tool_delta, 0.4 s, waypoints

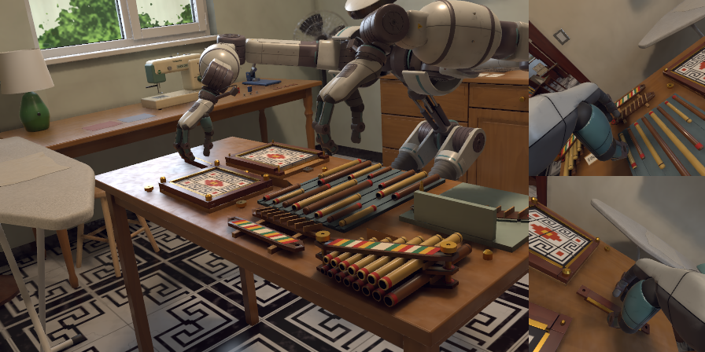R -256 421 1600, -1 100 0, -82 -1 -57, 35, tips 21 30 153, 30 86 155, 5 85 154. L 139 288 1093, 0 100 0, 83 0 56, 58, tips 22 -19 153, 30 -97 155, 6 -97 155. Base. Camera 1265, -3 31 95, 99 10 0

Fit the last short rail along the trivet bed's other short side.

R498500518500500501499t500500500i500499500m500499500 L500500500500500500499t500500500i500500500m500500500 B500500500
